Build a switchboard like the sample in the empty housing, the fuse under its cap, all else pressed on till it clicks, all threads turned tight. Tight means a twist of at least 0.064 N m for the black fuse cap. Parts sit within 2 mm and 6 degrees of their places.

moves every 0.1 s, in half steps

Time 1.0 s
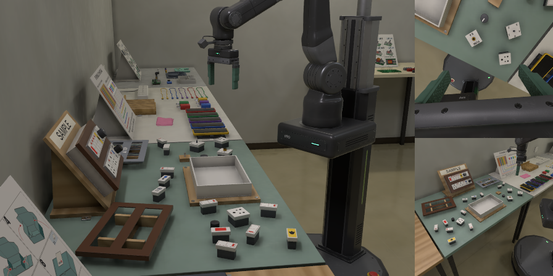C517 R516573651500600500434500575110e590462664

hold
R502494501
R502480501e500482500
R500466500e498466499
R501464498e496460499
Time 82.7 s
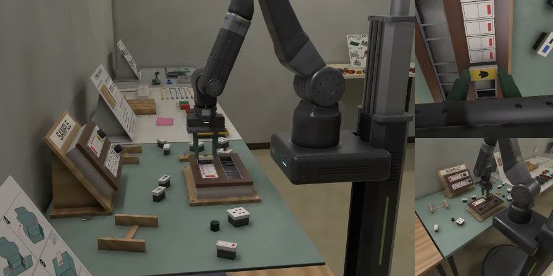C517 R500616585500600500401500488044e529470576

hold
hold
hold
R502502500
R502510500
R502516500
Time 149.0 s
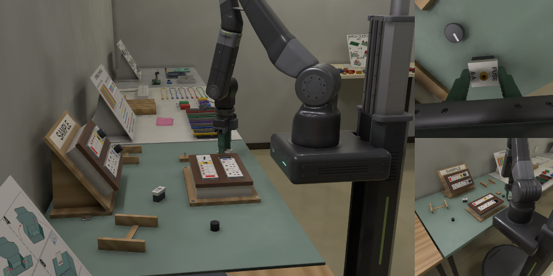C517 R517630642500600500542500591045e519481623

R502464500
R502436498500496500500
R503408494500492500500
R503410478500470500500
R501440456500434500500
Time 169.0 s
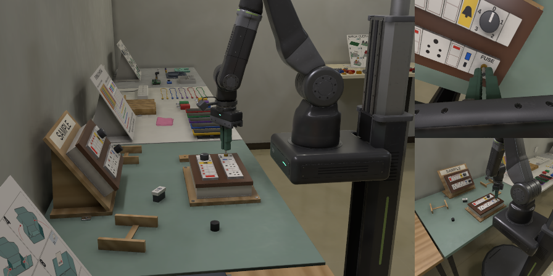C517 R516615602500600500443500582006e532467586

hold
hold
R500508500
R500516500
R502516500
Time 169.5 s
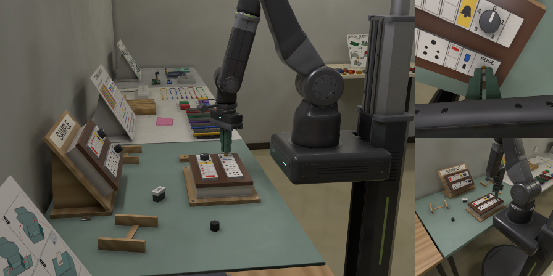C517 R516618602500600500443500582006e529468586

R502510500
R502504500
hold
hold
R500500500500500500510
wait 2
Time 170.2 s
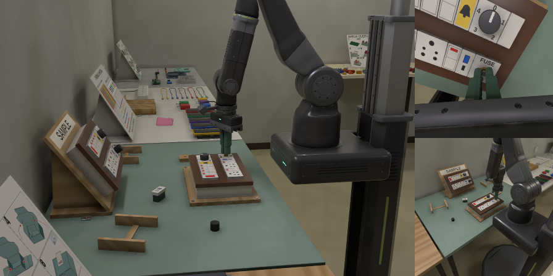C517 R516619602500600500443500582006e527470586

R502498500
hold
hold
R502492500
R502480500
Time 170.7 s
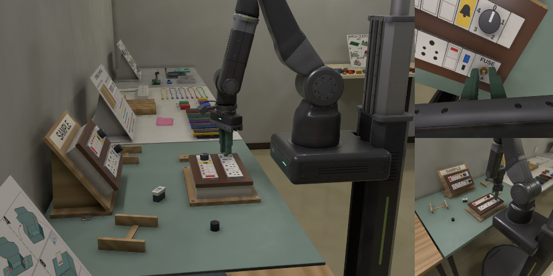C517 R516618602500600500443500582016e528469586

R499478476500500500503
R492486431
R488496396500500500503
R488500382
R489500378498500500503
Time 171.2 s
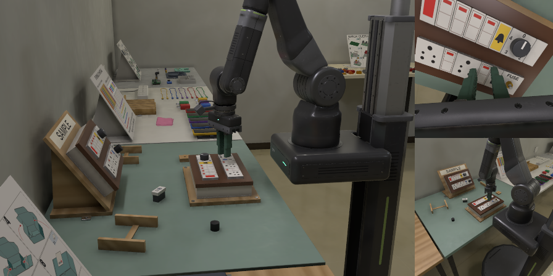C517 R514615583500600501443499582022e535467573

R489500378
R487500378498500500503
R489500378
R489500378498500500503
R487498378
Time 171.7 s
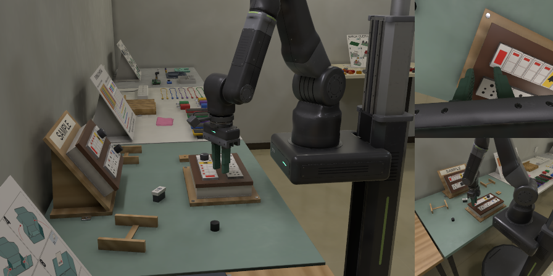C517 R511615553500600501443499582031e541469554

R487500378498500500503
R487502378
R488516382
R487536388
R489550408
